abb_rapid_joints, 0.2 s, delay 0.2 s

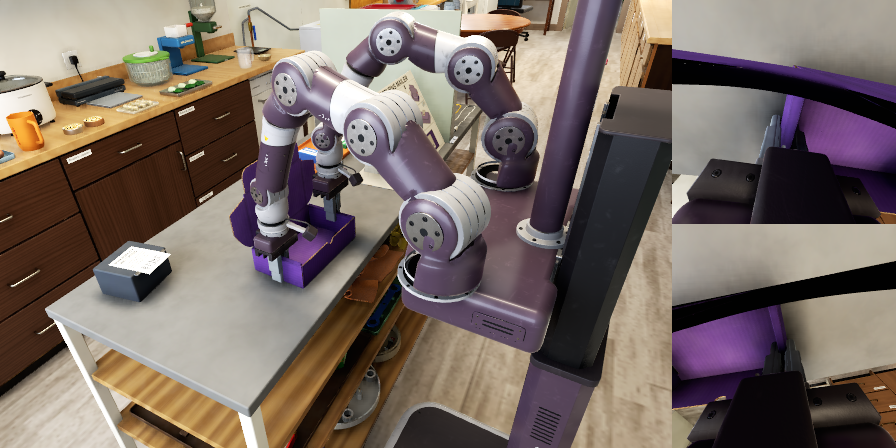R joints -12 35 26 90 -1 29 13, 456 -111 57, -1 -1 -100, 0 -100 1, 8. L joints -10 46 17 95 -1 22 10, 459 119 18, 0 0 -100, 0 -100 0, 12. Torso joints 763. Base. Camera -114 739 673, 47 -71 -53, -85 -53 -5
T_ROB_R: MoveAbsJ [-11.5,34.9,26.5,90.3,-1.4,28.8,13.0], vmax, fine, tool0;
T_ROB_R: g_MoveTo 8.5;
T_ROB_L: MoveAbsJ [-10.0,45.9,16.7,95.3,-0.8,22.0,10.5], vmax, fine, tool0;
T_ROB_L: g_MoveTo 12.4;
Set_torso [762.8];
Set_base [0.0,0.0,0.0];

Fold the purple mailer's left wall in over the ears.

T_ROB_R: MoveAbsJ [-11.7,34.8,26.4,90.3,-2.7,29.1,14.0], vmax, fine, tool0;
T_ROB_R: g_MoveTo 0.0;
T_ROB_L: MoveAbsJ [-10.4,46.7,16.9,94.7,-4.4,22.1,14.2], vmax, fine, tool0;
T_ROB_L: g_MoveTo 27.5;
Set_torso [761.7];
Set_base [0.1,0.0,0.0];
